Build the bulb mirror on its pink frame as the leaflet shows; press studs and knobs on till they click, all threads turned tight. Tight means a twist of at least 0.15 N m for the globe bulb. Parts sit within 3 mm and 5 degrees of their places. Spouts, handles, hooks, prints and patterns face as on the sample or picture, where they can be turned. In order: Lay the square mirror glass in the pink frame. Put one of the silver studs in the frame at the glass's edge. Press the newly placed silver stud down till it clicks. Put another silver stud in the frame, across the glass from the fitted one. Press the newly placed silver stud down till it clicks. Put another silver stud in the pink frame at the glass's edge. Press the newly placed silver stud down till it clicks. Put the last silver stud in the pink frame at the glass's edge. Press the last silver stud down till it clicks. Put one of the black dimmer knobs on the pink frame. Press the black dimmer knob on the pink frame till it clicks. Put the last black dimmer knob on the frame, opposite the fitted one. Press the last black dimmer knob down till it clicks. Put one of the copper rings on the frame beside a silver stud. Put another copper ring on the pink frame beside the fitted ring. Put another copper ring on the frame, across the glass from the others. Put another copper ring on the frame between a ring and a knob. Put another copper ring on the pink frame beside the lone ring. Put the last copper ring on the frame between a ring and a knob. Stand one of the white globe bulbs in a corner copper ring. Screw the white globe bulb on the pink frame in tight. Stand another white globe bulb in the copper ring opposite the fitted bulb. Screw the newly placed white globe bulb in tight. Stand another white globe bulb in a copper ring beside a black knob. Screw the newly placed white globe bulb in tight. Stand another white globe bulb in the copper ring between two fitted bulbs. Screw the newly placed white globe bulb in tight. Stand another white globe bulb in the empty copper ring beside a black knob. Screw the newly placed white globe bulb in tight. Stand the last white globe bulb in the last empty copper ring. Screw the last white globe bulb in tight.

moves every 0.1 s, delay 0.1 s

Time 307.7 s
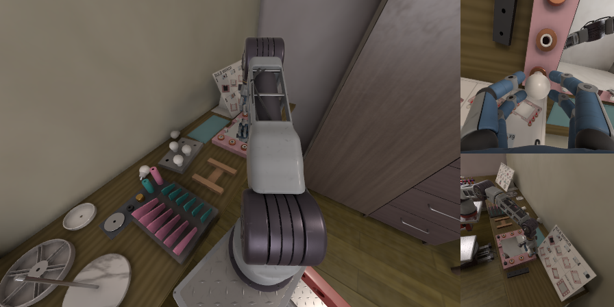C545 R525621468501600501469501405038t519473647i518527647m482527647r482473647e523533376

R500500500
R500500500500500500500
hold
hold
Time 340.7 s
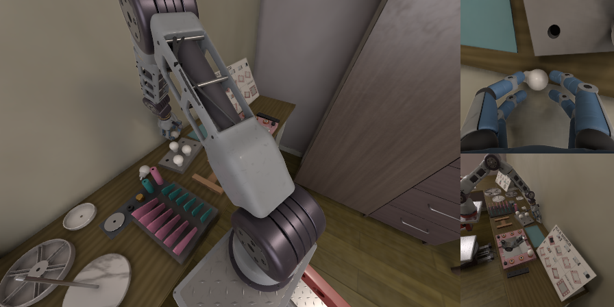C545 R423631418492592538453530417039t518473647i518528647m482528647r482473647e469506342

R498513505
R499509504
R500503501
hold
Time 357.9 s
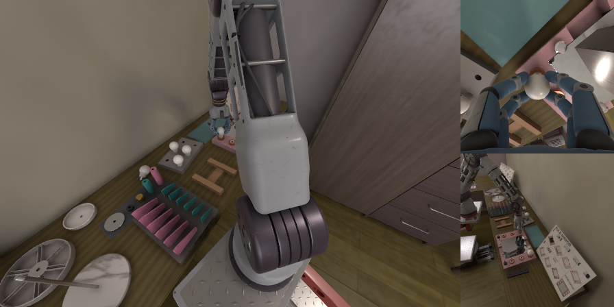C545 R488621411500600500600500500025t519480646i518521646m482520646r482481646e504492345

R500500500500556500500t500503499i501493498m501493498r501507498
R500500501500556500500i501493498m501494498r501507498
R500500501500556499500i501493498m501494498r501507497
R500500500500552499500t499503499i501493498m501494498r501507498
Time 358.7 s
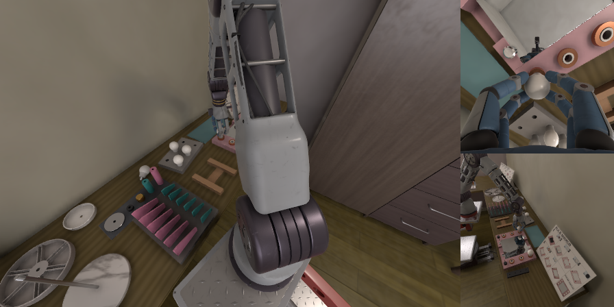C545 R488622411501600500542500409026t519479646i518521646m482520646r482480646e504492345

Ri501496499m501497499r501504499
Rt500501500i500498500m500499500r500502500
Rt499500500i500500499m500501500r500500501
R500500500500498500500t500499500i500501500r500499500
R500500500500494500500t500499500m500501500
R500500500500475500500t500498500i500501500m500501500r500499499
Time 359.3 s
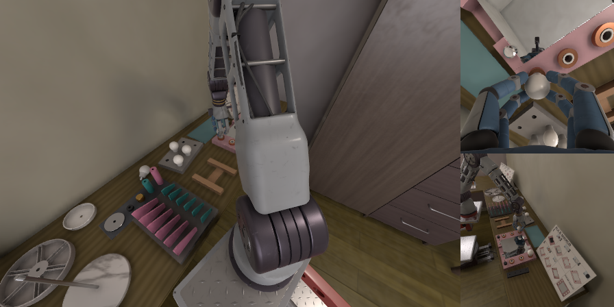C545 R488622411501600500550500413029t519478646i518522646m482521646r482479646e504492345

R500500500500455500500t500497500i500503500m500503500r500497500
R500500500500446500500t500496500i500504500m500504500r500496500
R500500500500444500500m500504500r500497500
R500500500500444500500t500499500r500497500
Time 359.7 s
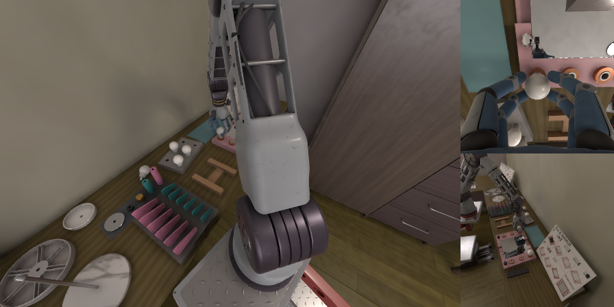C545 R488622411501600500594499466036t518474646i518526646m482525646r482476646e504492345

R500500500500444500500t500499500r500498500
R500500500500444500500
R500500500500444500500m500501500r500499500
R500500500500444500500
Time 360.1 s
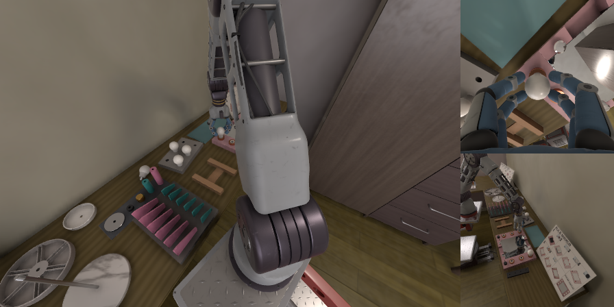C545 R488622411501600500588499547037t518473646i518526646m482526646r482474646e504492345

R500500500500444500500i500501500
R500500500500444500500r500499500
R500500500500444500500
R500500500500444500500
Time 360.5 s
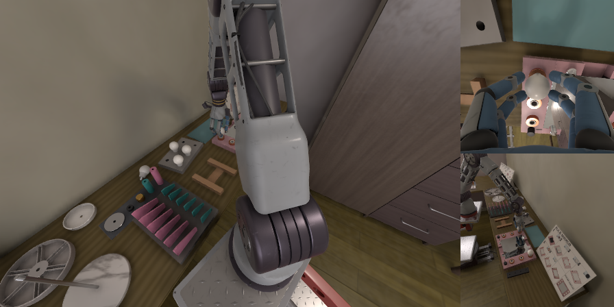C545 R488622411501600501523499597038t518473646i518527646m482527646r482473646e504492345

R500500500500444500500
R500500500499444500500
R500500500499444500500
R500500500500444500500
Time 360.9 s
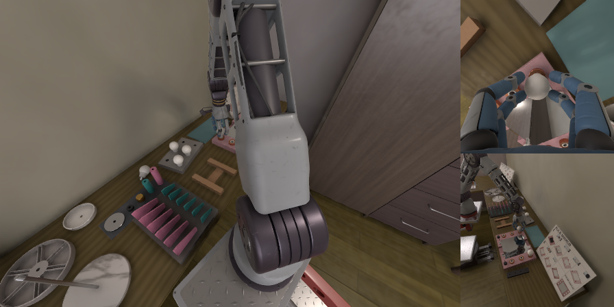C545 R488622411500600500443500582038t518473646i518527646m482527646r482473646e504492345

R500500500501444500500
R500500500500444500500
R500500500500444500500
R500500500500444500500
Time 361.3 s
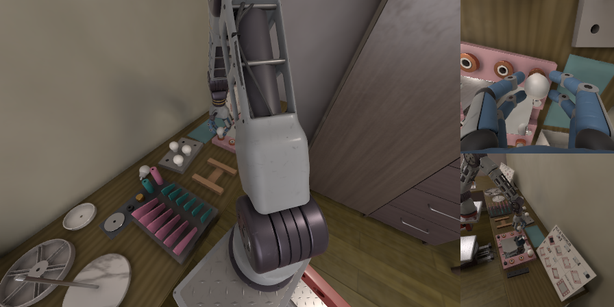C545 R488622411500600500400500501038t518473646i518527646m482527646r482473646e504492345

R500500500500444500500
R500500500500444500500
R500500500500444500500
R500500500500444500500
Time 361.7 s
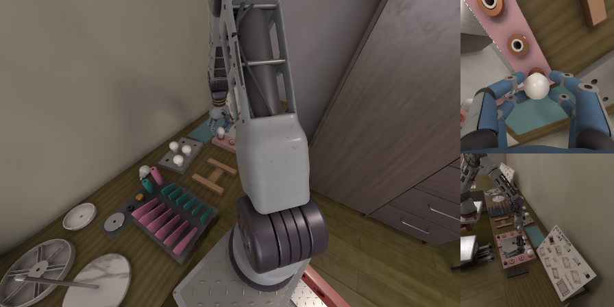C545 R488621411500600500425500434038t518473646i518527646m482527646r482473646e504492345

R500500500500444500500
R500500500500444500500
R500500500501448500500
R500500500501468500500
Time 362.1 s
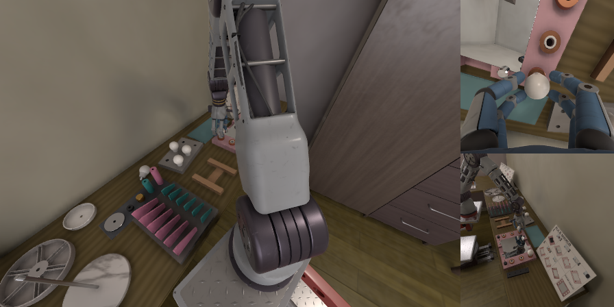C545 R488622411500600500498500400038t518473646i518527646m482527646r482473646e504492345

R500500500500489500500
R500500500
hold
Ri500499500m500499500r500501500
Rt500504500i500496500m500496500r500504500
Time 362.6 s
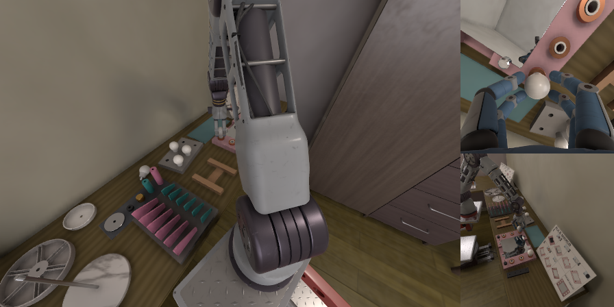C545 R488622411500600500507500400038t518473646i518527646m482527646r482473646e504492345

hold
R500500500500501500500i500496500m500496500r500504500
R500500500500506500500t500500501i500499500m500499500r500501500
R500500500500525500500t500508498i500487497m500488497r500513497
R500500500500545500500t500501500i500499500m500500501r500501500
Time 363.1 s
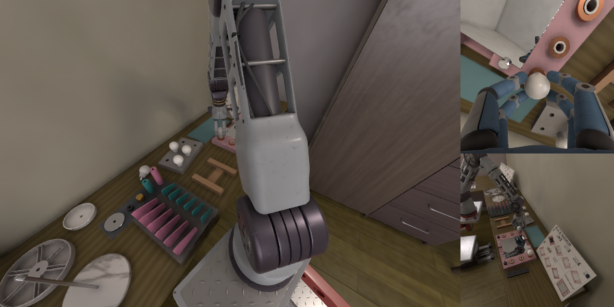C545 R488622411500600500491500400028t518477646i518522646m482522646r482478646e504492345

R500500500500554500500t500503499i500496499m500496499r500504499
R500500500500556500500t500511496i500484494m500484494r500516494
R500500500500556500500t500520492i500472488m500473488r500527488
R500500500500556500500t500517494i500475490m500476490r500524490
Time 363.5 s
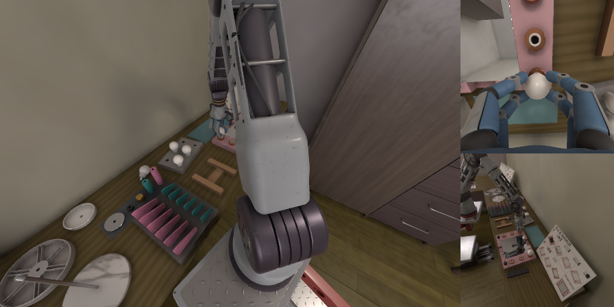C545 R488622411500600500427501431024t519480646i518520646m482519645r482480645e504492345

R500499500500556500500t500514495i500479492m500481492r500520492
R500499500500556500500t499511496i500483494m500484494r500517494
R500499500500556500500t499509497i500486495m500488495r500513495
R500499500500556500500t499507497i500489496m500490496r500511496
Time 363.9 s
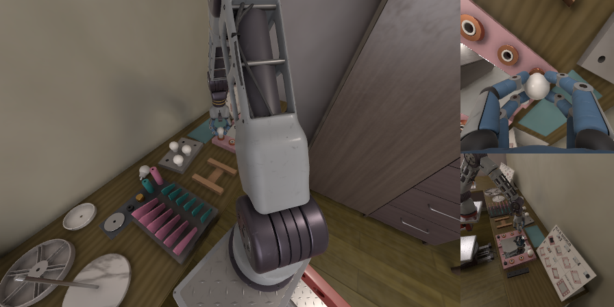C545 R488622411501600501400501509023t519480646i518519646m482518645r482481645e504492345

R500499500500556500500t500506498i500490497m500491497r500510497
R500499500500557500500t500506498i500491497m500492497r500509497
R500499500500557500500t500507498i500490497m500491497r500510497
R500500500500556500500i500489496m500490497r500511496
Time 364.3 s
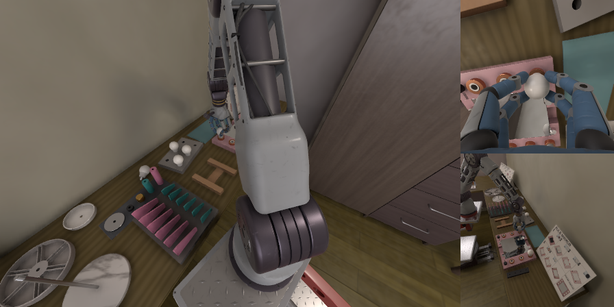C545 R488622411501600500441501581024t519480646i518520646m482519645r482480646e504492345

R500500500500556500500
R500499500501556500500
R500499500501556500500
R499500500500556500500
